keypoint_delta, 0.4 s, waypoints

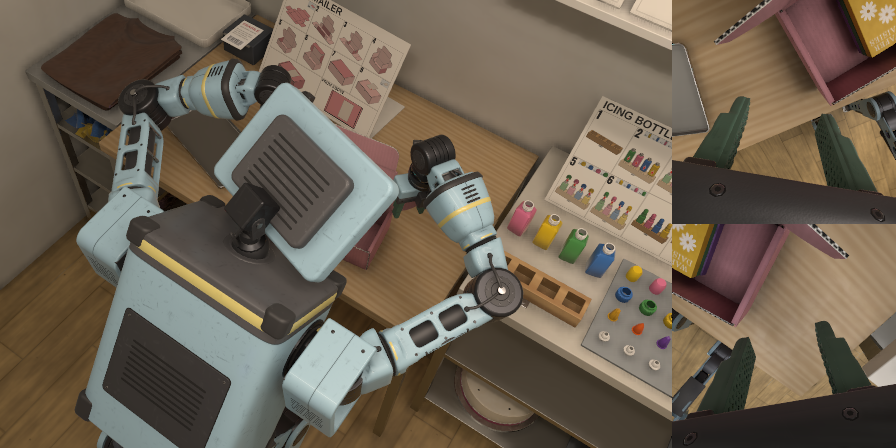R 255 1239 935, -8 100 6, 95 6 31, 50. L -45 1234 1086, 9 100 -3, 33 -6 -94, 55. Base. Camera 1445, 6 81 58, 100 -7 0

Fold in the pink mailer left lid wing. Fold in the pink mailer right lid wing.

R523473565524501460463499519 L532477562452500498542498476 B500500500
